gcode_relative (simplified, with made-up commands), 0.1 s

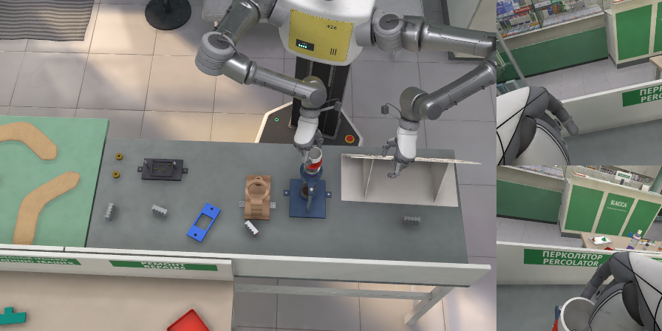R 526 103 1121, 9 33 -94, 97 -23 1, 35, tips 14 15 126, 16 84 125, 7 48 68, -11 47 60. L 505 335 1149, 16 -31 -94, -88 -48 0, 38, tips 13 -13 128, 16 -89 129, 7 -47 80, -11 -43 71. Base. Camera 1432 208 2812, -42 -16 -89, -31 95 -2

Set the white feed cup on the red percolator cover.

T1 G91 G1 X0.0 Y0.0 Z0.0 A0.0 B0.0 C0.0 S41.7
T1 M100 (thumb) 0.1 1.0 -1.2
T1 M100 (middle) 0.0 0.3 1.8
T1 M100 (ring) 0.0 -1.2 2.8
T2 G91 G1 X0.0 Y0.0 Z0.0 A0.0 B0.0 C0.0 S38.8
